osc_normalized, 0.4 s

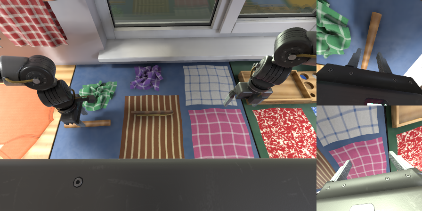R 430 -346 900, 0 0 -100, 0 -100 0, 110. L 384 328 846, 0 0 -100, -100 -6 0, 46. Base. Head 0 62. Camera 115 0 1475, 47 0 -88, 0 -100 0

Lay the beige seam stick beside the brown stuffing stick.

[0.000, 0.000, 0.000, 0.000, 0.000, 0.000, -1.00, 0.000, 0.004, -0.152, 0.000, 0.000, 0.000, 0.17, 0.000, 0.000, 0.000, 0.000, 0.000]
